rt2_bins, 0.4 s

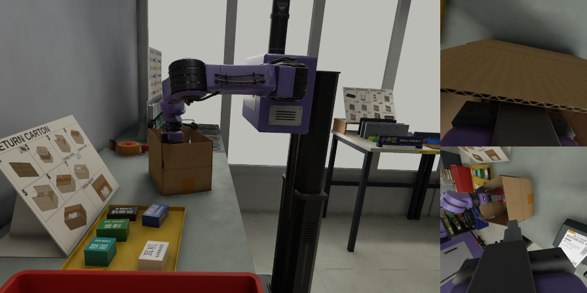R 422 -285 269, 0 71 -71, 26 -68 -68, 0. L 407 13 98, -1 0 -100, 32 -95 -1, 27. Base. Camera 336 1055 438, -10 -96 -25, -100 8 5

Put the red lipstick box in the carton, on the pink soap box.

0 128 128 128 128 128 128 255 128 128 111 129 129 128 144 128 128 128
